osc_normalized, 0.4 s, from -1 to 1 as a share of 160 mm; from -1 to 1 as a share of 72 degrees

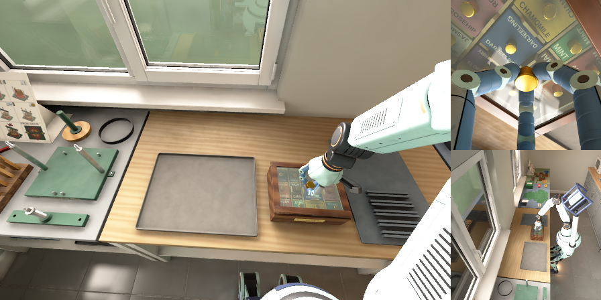R 346 -59 109, 4 2 -100, -29 96 1, 18, tips 0 -16 146, 14 8 146, -16 10 146. Base. Head 3 54. Camera 46 214 709, 58 3 -81, 5 -100 0

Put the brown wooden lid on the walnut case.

[-0.021, -0.021, -0.035, 0.000, 0.000, 0.000, 0.80, 0.000, 0.000, 0.000, 0.000, 0.000, 0.000, 0.000, 0.000, 0.000, 0.000, 0.000, 0.000, 0.000, 0.000]
